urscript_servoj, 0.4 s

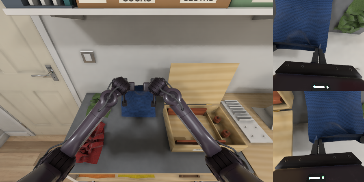R joints 35 16 -33 95 -17 -73 52, 680 -93 1041, 76 0 -65, 0 100 0, 2. L joints 35 11 -35 92 -5 -74 40, 682 64 1042, 76 -1 -65, 1 100 -1, 2. Torso joints 782. Base. Head 0 42. Camera 140 0 1499, 74 0 -67, 0 -100 0
servoj([0.6163, 0.2814, -0.5709, 1.6498, -0.3046, -1.2750, 0.9147]) # right
rq_move(250) # right
servoj([0.6122, 0.1921, -0.6024, 1.6118, -0.0790, -1.2916, 0.7030]) # left
rq_move(250) # left
set_torso([0.782])
set_base([0.000, 0.000, 0.0000])
set_head([-0.0010, 0.7338])

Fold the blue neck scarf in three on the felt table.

servoj([0.6793, 0.2267, -0.5765, 1.4373, -0.3002, -1.1874, 0.8862]) # right
rq_move(253) # right
servoj([0.6665, 0.1288, -0.5782, 1.4009, -0.1000, -1.2048, 0.6791]) # left
rq_move(254) # left
